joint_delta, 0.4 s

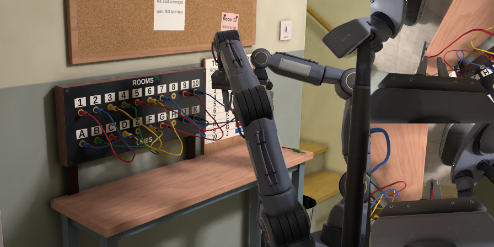R joints -15 18 26 72 -10 98 -65, 388 -48 201, -6 25 -97, -97 -26 0, 5. L joints -36 15 5 60 -10 104 -31, 386 55 274, 9 -24 -97, 93 38 0, 24. Torso joints 255. Base. Camera -703 1314 630, 70 -67 -24, -69 -72 0

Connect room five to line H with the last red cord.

R500490496505488510502495 B500500500
